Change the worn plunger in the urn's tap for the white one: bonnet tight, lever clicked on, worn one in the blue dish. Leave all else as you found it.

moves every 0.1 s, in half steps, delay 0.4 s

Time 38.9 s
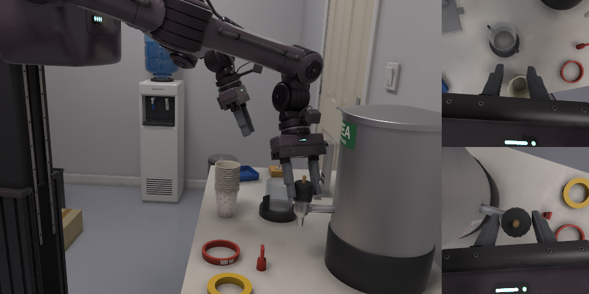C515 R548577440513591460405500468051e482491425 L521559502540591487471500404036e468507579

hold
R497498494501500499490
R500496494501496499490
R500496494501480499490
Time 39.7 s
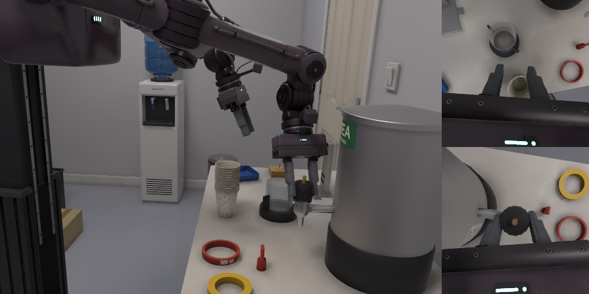C515 R548577441510591459403499476040e481490435 L521559503540591487471500404036e468507579

R504496496501422499500
R506496497501408499500
R504496499501396499500
R504496502501390499500
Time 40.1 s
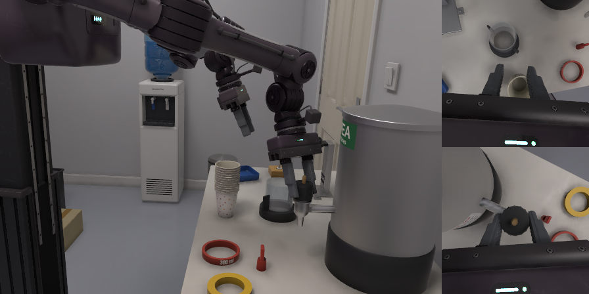C515 R548577441522591464416499446040e482491419 L521559502540591487471500404036e468507579

R503496503501388499500
R503496503501388499500
R501496504501388499500
R500496506501388499500
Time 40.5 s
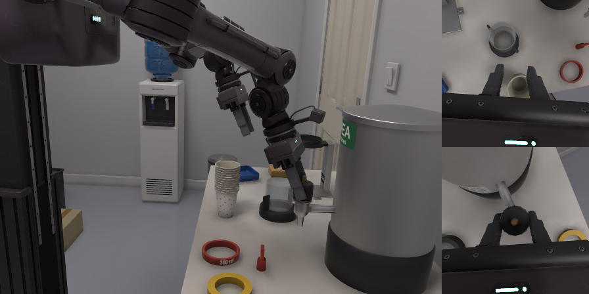C515 R548577441540591488473499404040e479488395 L521558502541591487471500404036e468507579

R497498506501388499500
R497496506503394500500
R496498504503408500500
R496496504501436499500
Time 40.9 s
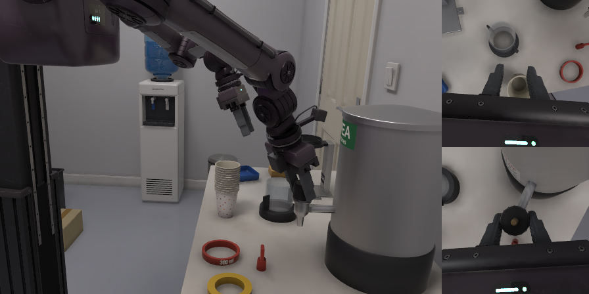C515 R548577442537591519546500411040e474481381 L521558502541591487471500404036e468507579

R497496503500470500500
R498496504503490500510
hold
R498496504500500500500
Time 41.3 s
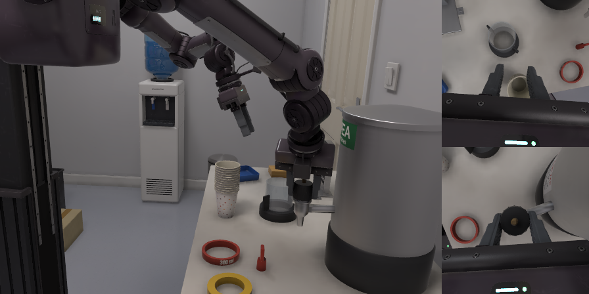C515 R548577442511591541597500475040e478476386 L521559502540591487471500404036e468507579

hold
hold
hold
R496500498500518500500
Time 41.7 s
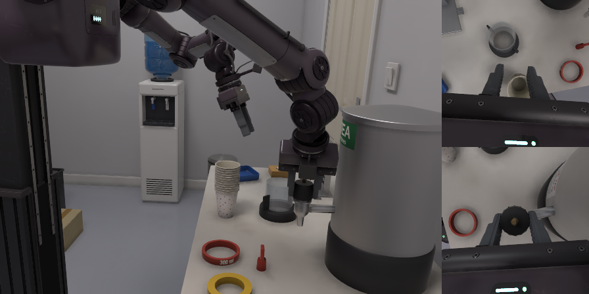C515 R548577442507591542599500483040e479476389 L521558502540591487471500404036e468507579

R497500497500552500500
R497500494500582500500e476516457
R500498494500600500500
R502498496500608500500
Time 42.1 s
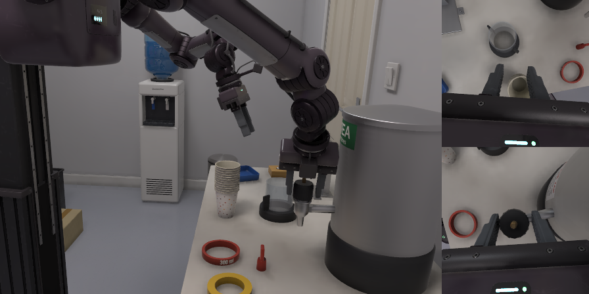C515 R548577443508591542598500481050e479475389 L521559503540591487471500404036e468507579

R502498496500610500500
R502498496500610500500
R502498496500610500500
R500500494499612499500e529532580
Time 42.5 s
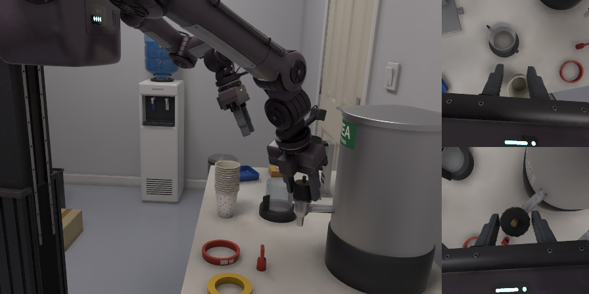C515 R548577442528591531574500433050e475479381 L521558502540591487471500404036e468507579

R496500493497612500500
R494498494499606501500
R493498496500598500500
R492498497500588500500e515504623
